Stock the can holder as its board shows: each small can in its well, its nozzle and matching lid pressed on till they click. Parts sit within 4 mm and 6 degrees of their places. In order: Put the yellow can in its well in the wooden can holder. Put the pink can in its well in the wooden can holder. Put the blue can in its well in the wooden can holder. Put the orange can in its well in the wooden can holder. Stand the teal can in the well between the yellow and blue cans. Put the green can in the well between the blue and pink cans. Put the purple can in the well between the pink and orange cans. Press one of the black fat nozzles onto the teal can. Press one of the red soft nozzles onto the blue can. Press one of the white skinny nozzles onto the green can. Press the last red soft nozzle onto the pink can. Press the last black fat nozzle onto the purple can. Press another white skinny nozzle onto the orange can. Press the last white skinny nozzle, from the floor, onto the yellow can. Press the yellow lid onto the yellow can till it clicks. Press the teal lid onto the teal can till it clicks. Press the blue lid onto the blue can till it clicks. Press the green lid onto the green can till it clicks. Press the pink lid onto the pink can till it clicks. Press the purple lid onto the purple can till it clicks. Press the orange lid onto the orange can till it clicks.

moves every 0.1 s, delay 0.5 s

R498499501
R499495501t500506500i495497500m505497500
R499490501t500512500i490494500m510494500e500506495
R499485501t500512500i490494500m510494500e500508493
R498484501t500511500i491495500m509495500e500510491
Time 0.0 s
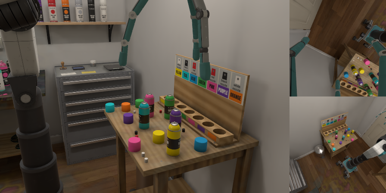C519 R517514358500600500461500592175t500404700i583548700m417548700e429422345

R498487501t500511500i490495500m510495500e500509492
Rt500511500i491495500m509495500
Rt500511500i491495500m509495500
Rt500511500i491494500m509494500
Rt500511500i491494500m509494500
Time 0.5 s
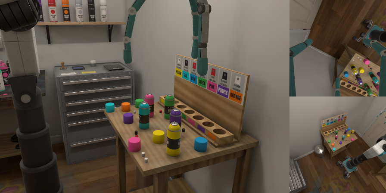C519 R517512358500600500461500592156t500416700i573542700m427542700e429423345

Rt500511500i490494500m510494500
Rt500511500i490495500m510495500
Rt500511500i490495500m510495500
R498498501t500512500i490494500m510494500
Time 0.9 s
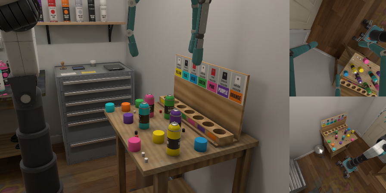C519 R517509358500600500461500592129t500430700i562536700m438536700e428424343

R497497502t500512500i490494500m510494500
Rt500505500i491494500m509494500
Rt500504500i496497500m504497500
Rt500505499i496498499m504498499
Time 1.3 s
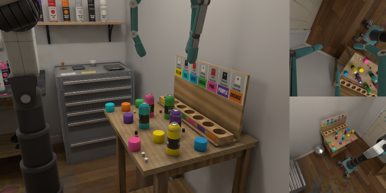C519 R517509358500600500461500592099t500445700i549528700m451528700e428425343

Rt500516497i483491496m517491496
Rt500499500i499500500m501500500
Rt500495501
hold
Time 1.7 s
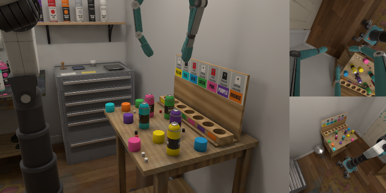C519 R516509358500600500461500592070t500459700i536521700m464521700e428424343

hold
R499500503501499499500
R500503507503497499500
R502508513506495498500e503509492
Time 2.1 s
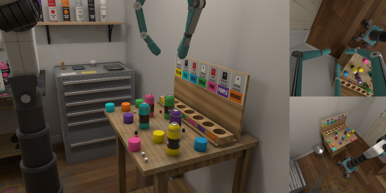C519 R516509358500600500461500592047t500469698i525515698m475515698e428424344

R505513520509492497500e504511490
R507517528513488495500e504515488
R510521538516485493500e504520485
R512522546520483490500e504525482
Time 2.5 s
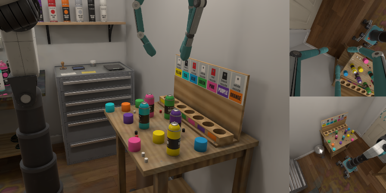C519 R516509358500600501461500592064t500462699i533519700m467519700e428424343

R514523554523482487500e505529479
R516521561526481485500e506533478
R517519568527481482500e508537477
R518515572529482479500e509542477
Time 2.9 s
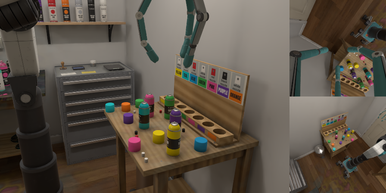C519 R518513365503599511452492587064t500462699i533519700m467519700e428427341

R520510575529484477500e510546476
R521506576529487475500e513549478
R522503575528491474500e515552480
R523502572526495473500e516554482
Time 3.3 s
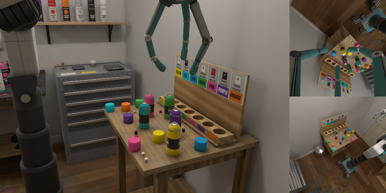C519 R524521384511592537434479572064t500462699i533519700m467519700e430434336

R523504569523499474500e520558485
R522508565519503477500e524560489
R521514561515507481500e526559493
R520521557510510486500e529559498
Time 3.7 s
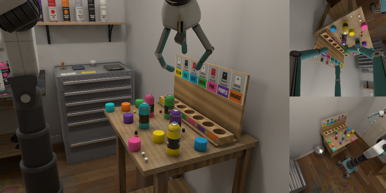C519 R531523409522572566417478552064t500462699i533519700m467519700e433446329

R519528553504513492500
R517534548499514500500
R517535544496515507500
R517533540494515514500e542548518
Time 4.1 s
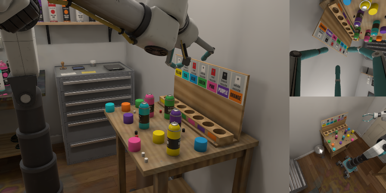C519 R540523432536545581412489546064t500462699i533519700m467519700e440463325

R516529536493515520500e543544523
R511523534492514524500e546528528
R503520533490512527500e548515532
R494514533488510528500e549505535
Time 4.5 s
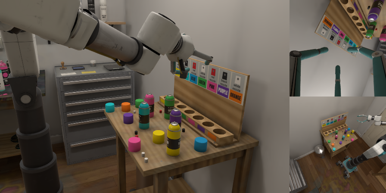C519 R547531448550537578417492556064t500462699i533519700m467519700e450482325

R484509532486507528500e548497537
R473504529484504526500e544491537
R464499525482500524500e541486538
R458495520480498522500e537483537
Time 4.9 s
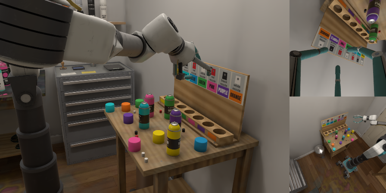C519 R553541458552552568430481569064t500462699i533519700m467519700e464496332

R455491514478496520500e533480535
R453488508477494517500e530476535
R454484502477493515500
R456481497478492512500
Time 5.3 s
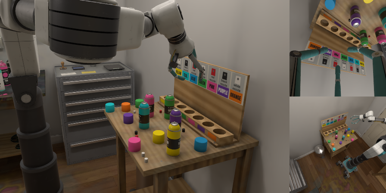C519 R547547467538574555443472577064t500462699i533519700m467519700e479497344

R459480493479492511500e516472525
R463480491481492509500e513472524
R468480490482493507500e510473520
R473482490484494505500e508478518
